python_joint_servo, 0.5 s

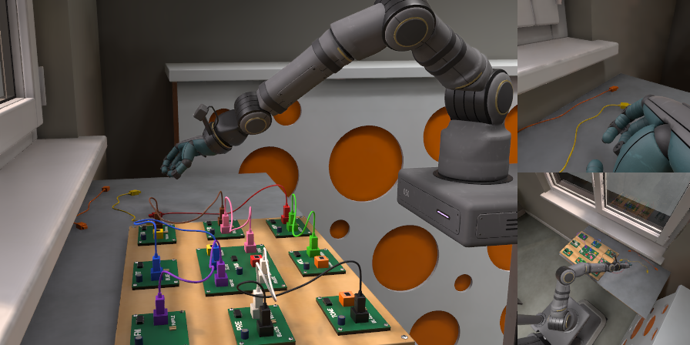R joints -31 52 -46 95 -4 -3 105, 662 -87 880, 66 21 -72, 30 -95 0, 12, tips 14 22 90, 14 57 92, 6 37 62. Torso joints 511. Base. Camera 672 1029 1133, -17 -96 -22, -98 17 -1
arm.servo_j([-0.536, 0.908, -0.795, 1.653, -0.061, -0.046, 1.837])
arm.gripper.move(0.012)
arm.move_thumb(0.014, 0.022, 0.090)
arm.move_index(0.014, 0.057, 0.092)
arm.move_middle(0.006, 0.037, 0.062)
torso.move(0.511)
base.move(0.000, 0.000, 0.000)

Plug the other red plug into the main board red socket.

arm.servo_j([-0.551, 1.107, -0.810, 1.640, 0.061, -0.197, 1.893])
arm.move_middle(0.006, 0.037, 0.063)
